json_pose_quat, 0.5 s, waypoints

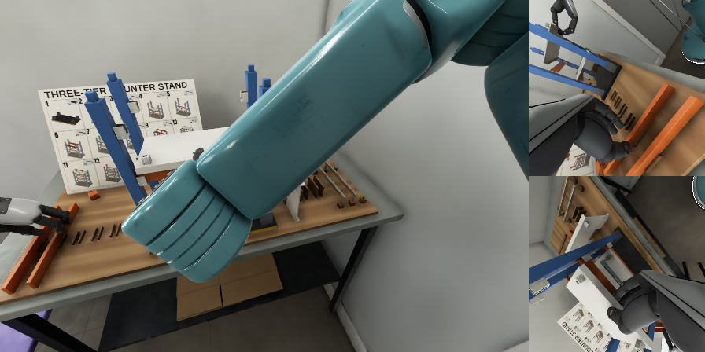R 520 -2 1081, 98 10 15, 16 -5 -99, 0, tips 18 44 119, 23 58 122, 5 57 121. L 628 361 879, 34 0 -94, 0 100 0, 25, tips 15 -27 124, 21 -67 125, 4 -67 125. Base. Head -16 38. Camera 192 -24 1279, 76 -22 -61, -27 -96 0
{"right": {"position": [0.520, -0.002, 1.081], "rotation": [0.546, -0.498, 0.420, -0.526], "gripper": 0.000, "thumb": [0.018, 0.044, 0.119], "index": [0.023, 0.058, 0.122], "middle": [0.005, 0.057, 0.121]}, "left": {"position": [0.628, 0.361, 0.879], "rotation": [0.175, 0.001, 0.985, 0.000], "gripper": 0.025, "thumb": [0.015, -0.027, 0.124], "index": [0.021, -0.067, 0.125], "middle": [0.004, -0.067, 0.125]}, "base": [0.000, 0.000, 0.000], "head": [-0.278, 0.662]}

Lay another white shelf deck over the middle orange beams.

{"right": {"position": [0.524, -0.005, 1.074], "rotation": [0.568, -0.491, 0.392, -0.532], "thumb": [0.020, 0.063, 0.109], "index": [0.022, 0.048, 0.118], "middle": [0.005, 0.050, 0.117]}}
